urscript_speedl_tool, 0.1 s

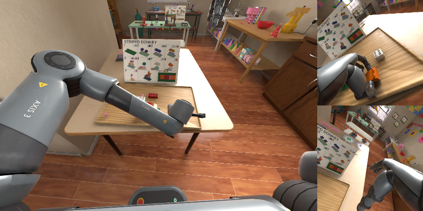R 214 71 525, 0 100 0, 26 0 97, 96, tips 17 -13 122, 29 106 123, 6 107 125, -18 107 121. L 93 481 351, 1 100 1, 7 1 -100, 15, tips 17 -24 107, 26 -66 108, 6 -44 71, -13 -40 63. Base. Camera 1223, 0 73 68, 100 0 0

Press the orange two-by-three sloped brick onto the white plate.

speedl(in_tool([0.000, 0.000, 0.000, 0.00, 0.00, 0.00]), a=5) # right
rq_move(0) # right
set_thumb([0.000, 0.000, 0.000]) # right
set_index([0.000, 0.000, 0.000]) # right
set_middle([0.000, 0.000, 0.000]) # right
set_ring([0.000, 0.000, 0.000]) # right
speedl(in_tool([-0.070, -0.028, -0.133, 0.00, 0.00, 0.00]), a=5) # left
rq_move(255) # left
set_thumb([0.000, 0.000, 0.000]) # left
set_index([0.000, 0.000, 0.000]) # left
set_middle([0.000, 0.000, 0.000]) # left
set_ring([0.000, 0.000, -0.014]) # left
set_base([0.000, 0.000, 0.00])
